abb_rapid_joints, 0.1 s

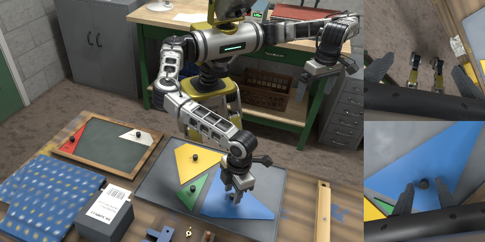R joints 91 31 -96 58 -86 85 -63, 581 -246 896, 0 0 -100, 100 -1 0, 40. L joints 113 29 -90 87 -70 102 -119, 452 113 1091, 0 0 -100, 0 -100 0, 110. Torso joints 373. Base. Camera 1020 -606 1627, -71 31 -63, 39 92 1
T_ROB_R: MoveAbsJ [90.6,30.6,-96.4,57.5,-86.3,85.4,-62.9], vmax, fine, tool0;
T_ROB_R: g_MoveTo 40.2;
T_ROB_L: MoveAbsJ [113.3,28.8,-90.1,87.4,-69.8,101.8,-119.2], vmax, fine, tool0;
T_ROB_L: g_MoveTo 110.0;
Set_torso [372.7];
Set_base [0.0,0.0,0.0];

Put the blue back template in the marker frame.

T_ROB_R: MoveAbsJ [89.8,30.6,-96.5,57.4,-86.6,84.4,-62.9], vmax, fine, tool0;
Set_base [-0.1,0.0,0.0];
